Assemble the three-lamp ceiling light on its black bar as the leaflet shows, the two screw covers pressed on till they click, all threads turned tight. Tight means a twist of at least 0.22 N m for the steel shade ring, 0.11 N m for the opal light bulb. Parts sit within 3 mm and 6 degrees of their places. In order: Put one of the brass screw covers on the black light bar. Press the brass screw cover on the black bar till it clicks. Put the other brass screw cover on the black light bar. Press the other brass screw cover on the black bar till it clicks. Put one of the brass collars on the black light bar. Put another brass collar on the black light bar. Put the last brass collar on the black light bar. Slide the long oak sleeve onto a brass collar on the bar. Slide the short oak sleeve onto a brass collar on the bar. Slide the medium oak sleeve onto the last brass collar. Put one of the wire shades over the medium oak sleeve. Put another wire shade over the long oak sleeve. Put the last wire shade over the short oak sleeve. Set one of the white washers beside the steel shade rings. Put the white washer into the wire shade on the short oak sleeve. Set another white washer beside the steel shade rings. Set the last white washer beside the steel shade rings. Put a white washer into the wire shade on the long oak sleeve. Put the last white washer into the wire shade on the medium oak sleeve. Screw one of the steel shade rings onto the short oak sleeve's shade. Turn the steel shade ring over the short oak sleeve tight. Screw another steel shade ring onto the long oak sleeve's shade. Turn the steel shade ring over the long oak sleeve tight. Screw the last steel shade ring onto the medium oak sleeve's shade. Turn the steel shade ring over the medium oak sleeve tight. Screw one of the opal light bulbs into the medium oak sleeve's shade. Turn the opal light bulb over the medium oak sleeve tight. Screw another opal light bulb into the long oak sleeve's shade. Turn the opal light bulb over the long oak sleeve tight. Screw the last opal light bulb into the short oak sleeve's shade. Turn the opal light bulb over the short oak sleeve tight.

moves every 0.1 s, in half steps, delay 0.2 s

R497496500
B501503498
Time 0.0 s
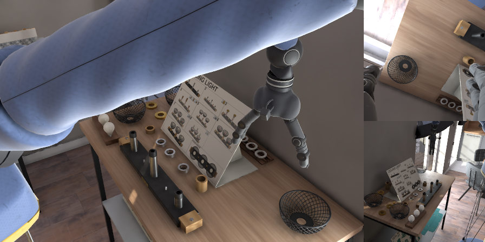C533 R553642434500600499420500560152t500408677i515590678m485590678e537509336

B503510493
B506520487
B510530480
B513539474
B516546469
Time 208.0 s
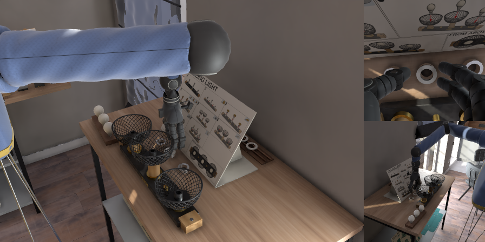C533 R487707527500600500535500407047t500464676i515534678m485534678e507572432

R493498498
R488500495
R483506493
R482514492
R485520492
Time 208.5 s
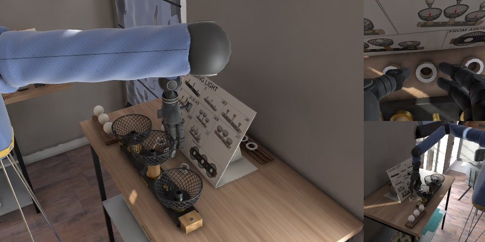C533 R485707526500600500536500407047t500464676i515534678m485534678e507573432

R489522496
R493522498
R494520500
R496510501
hold
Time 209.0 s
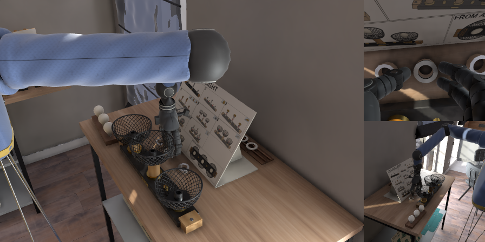C533 R483714524500600500536500407047t500464676i515534678m485534678e507577432

R498496501
Rt500504500i500495500m500495500
hold
Rt500504500i500495500m500495500
Rt500504500i500495500m500495500
Rt500504500i500495500m500495500
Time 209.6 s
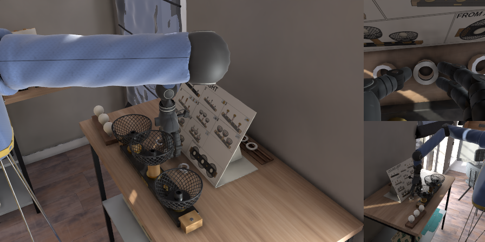C533 R483714525500600500536500407040t500468676i515530678m485530678e507578432

Rt500501500i500499500m500499500
Rt500503499i500498499m500497499
Rt500506498i500496498m500496498
hold
Ri500495499m500495499
Rt500506499
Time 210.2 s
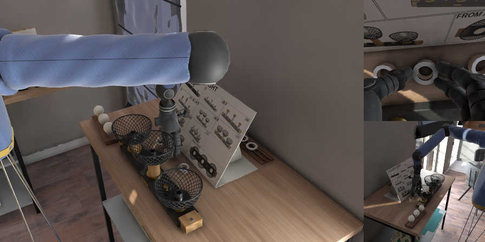C533 R483714525500600500536500407036t500469676i515528678m485528678e507578432

hold
hold
R497488500
R497478500
R497472500
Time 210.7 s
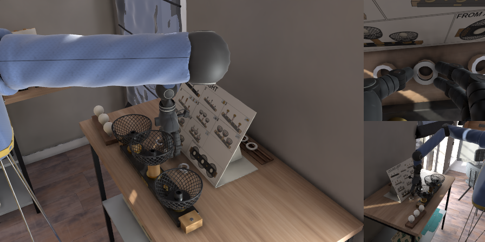C533 R483714524500600500536500407036t500469677i515527678m485528678e507577432

R496474501
R498484501e500488500
hold
R498496501
hold
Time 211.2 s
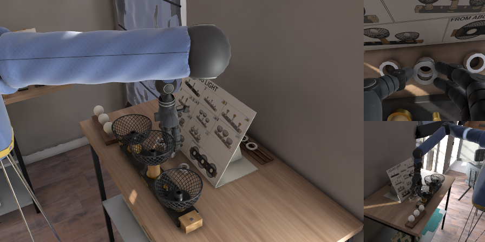C533 R483709525500600500536500407036t500469677i515527678m485528678e507574432

hold
hold
R497498500
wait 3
R502478499
R510456496
R522436489
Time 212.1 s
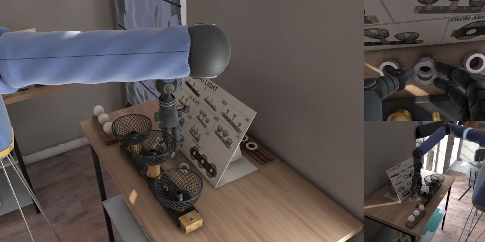C533 R484706524500600500535500407036t500469677i515527678m485528678e507573431

R533424480
R541416468
R545418454500502500500e493446437
R544426438498518501500e491454426
R541438425498538501500
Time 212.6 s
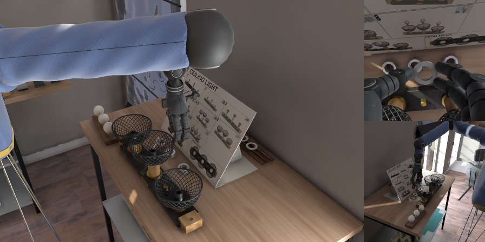C533 R494687517500600501535501406036t500469677i515527678m485528678e506560418

R534456410498556501500
R526468401497568500500e483484404
R515482398497570500500e477470406
R502490398500570500500e473490404
R484502395500570500500e470514391
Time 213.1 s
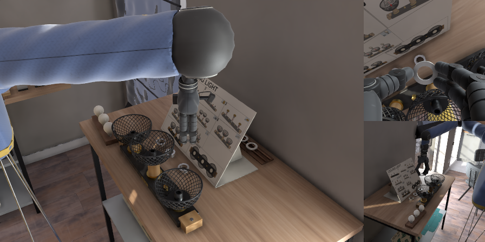C533 R503676492500600501482501402036t500469677i515527678m485528678e502552391

R472512397498570501500
R463524402498572501500
R460534411498568501500
R468548420497552500500
R478556432497536500500e474536443
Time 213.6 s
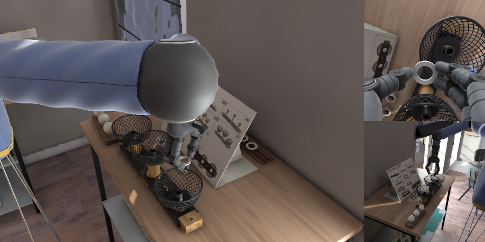C533 R495682464500600501424500434036t500469677i515527678m485528678e492560363

R489554454498518501500
R498542476
R499524490e494526484
hold
R496498501
